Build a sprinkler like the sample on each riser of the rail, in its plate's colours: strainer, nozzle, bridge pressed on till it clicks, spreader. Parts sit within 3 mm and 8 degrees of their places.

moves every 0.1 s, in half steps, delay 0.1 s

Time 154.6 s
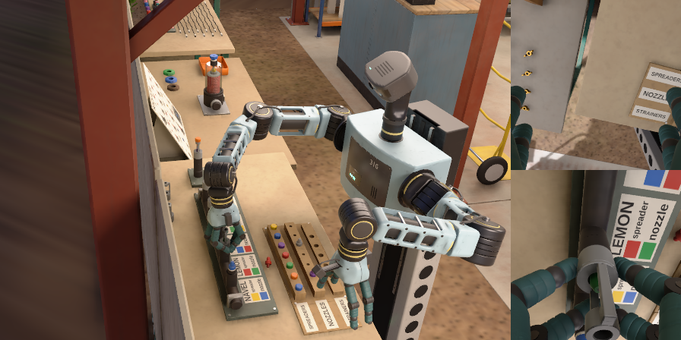C532 R491771574512598485592495538021t519482628i519519630m481505625r481496625e507715656 L558736492500600500454500589112t519566631i519434631m481434631r481566631e629703509

R503492505
R501492506497496499500
R501492506497498499500
hold
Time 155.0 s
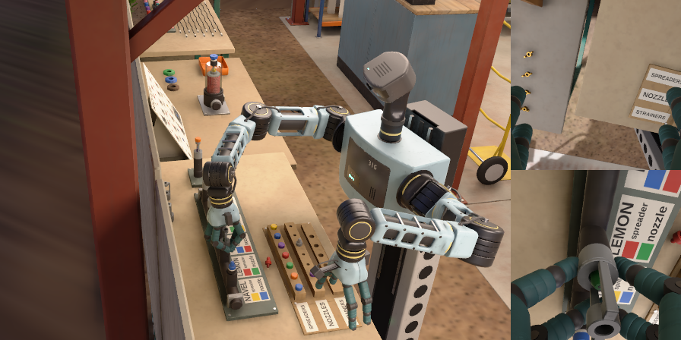C532 R491770574513598486591494542021t520482628i519519631m481505625r481496625e507715656 L558736492500600500454500589112t519566631i519434631m481434631r481566631e629703509

hold
hold
R503496505t499522491i500465481m500478485r500522485
R503498505t500499500i500499500m500501500r500501500
Rt500498500i500502500m500502500r500498500
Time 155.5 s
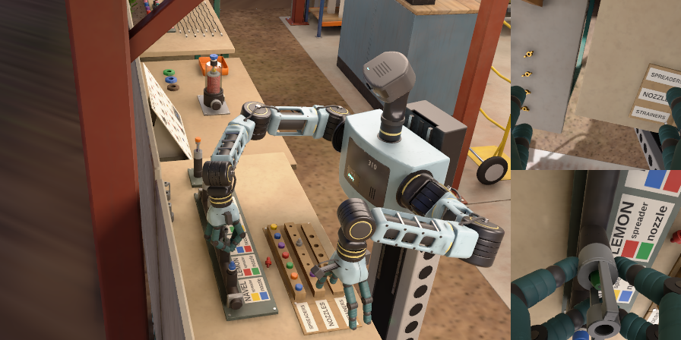C532 R491770574514598485590494542022t520481629i519520631m481506625r481496625e507715657 L558736492500600500454500589112t519566631i519434631m481434631r481566631e630703509

Rt500497500i500504500m500503500r500496500
Rt500493500i500507499m500512502r500487502
R498496505t499491502i500507500m500515504r500483504
R495474516496500506500i500504500m500515504r500484504
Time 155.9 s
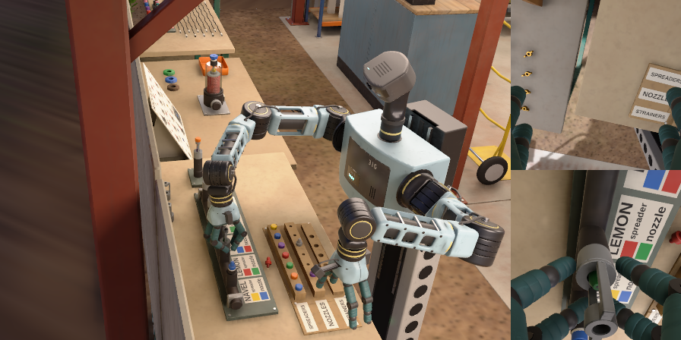C532 R492770575514598485590494542034t520475629i519525631m481513627r481488627e507715657 L558736492500600500454500589112t519566631i519434631m481434631r481566631e629703509

R489446531494500510500t499504502i500496501m500502504r500498504
R484416548494502510500t499511501i500490500m500499502r500501502
R483400558494506505500t500511500i500495500m500497501
R495402561493510499500t500506500i500494500m500497500r500503500
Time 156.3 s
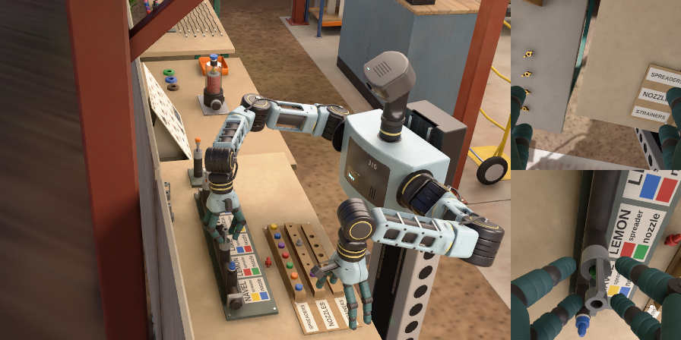C532 R489761580509598482591500542027t518478631i519522631m481520631r481480631e506711662 L558736492500600500454500589112t519566631i519434631m481434631r481566631e629703509

R515418555492514497500t500503499i500493499m500493499r500506499
R549458542491518496500t500510496i500481493m500482493r500518493
R580500529490520494500t500501500i500499500m500500501r500500501
R601540513487524493500t500498501m500505501e497504551
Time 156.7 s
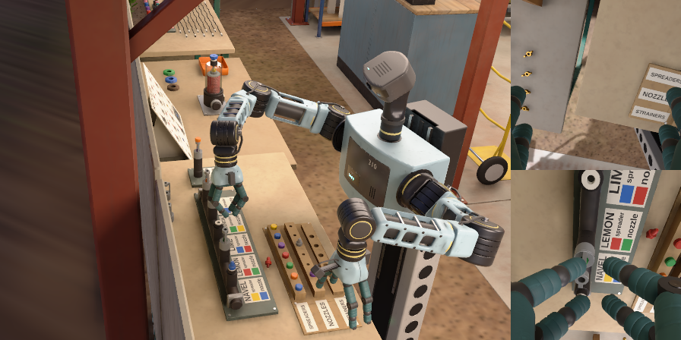C532 R493749588507597476594501534007t519487629i519510628m481510628r481490628e506705674 L558736492500600500454500589112t519566631i519434631m481434631r481566631e629703509

R607564503486526494500m500508503r500492503
R606582500484526495500m500504501
R600590498484524495500
R585602499486522494500
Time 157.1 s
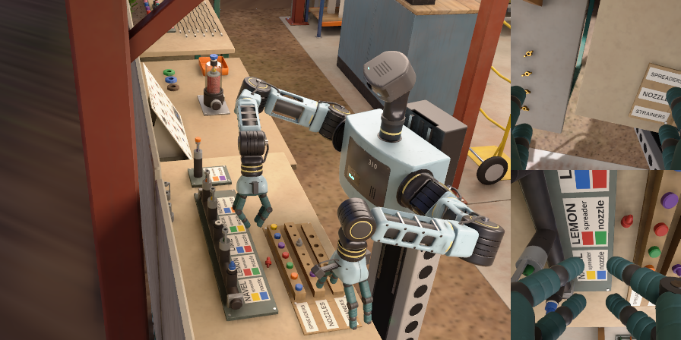C532 R510759588505594467598501519018t519483631i519517631m481517631r481483631e506706682 L558736492500600500454500589112t519566631i519434631m481434631r481566631e629703509

R566606502487520496500
R543598505491514496500
R522580504495510498500
R509552504497504499500
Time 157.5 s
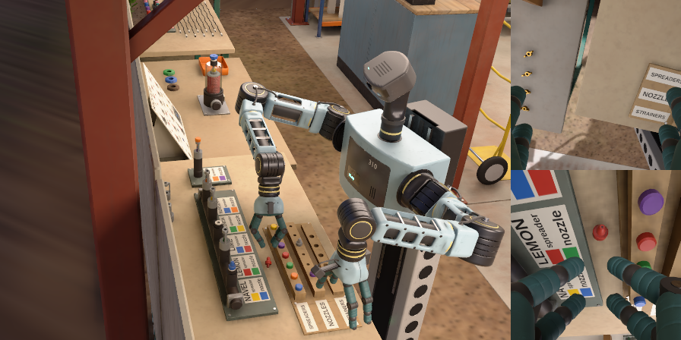C532 R520776587503592460600500508018t519483631i519517631m481517631r481483631e504711684 L558736492500600500454500589112t519566631i519434631m481434631r481566631e629703509

hold
hold
hold
hold
hold
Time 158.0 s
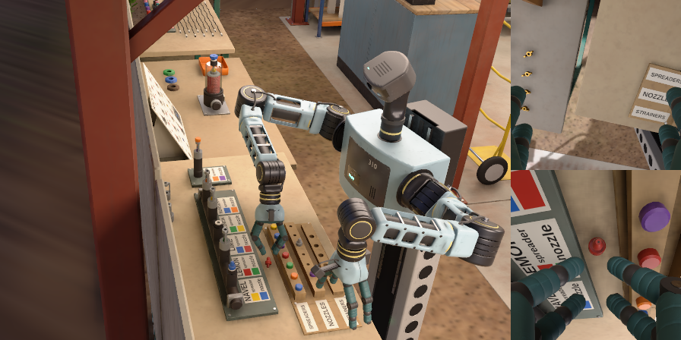C532 R521781588503591460600500507018t519483631i519517631m481517631r481483631e504714683 L558736492500600500454500589112t519566631i519434631m481434631r481566631e629703509

hold
R500498500
hold
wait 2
R502520499500500496500e499506489
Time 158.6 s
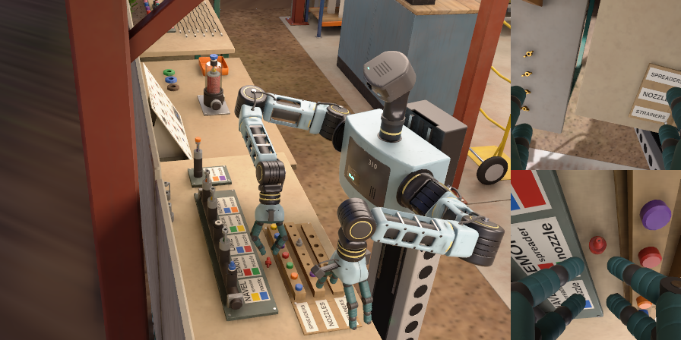C532 R521781587503591460600500507018t519483631i519517631m481517631r481483631e504714683 L558736492500600500454500589112t519566631i519434631m481434631r481566631e629703509

R504540494501500493500
R504552494500500491500
R503546496501500493500
R500528500
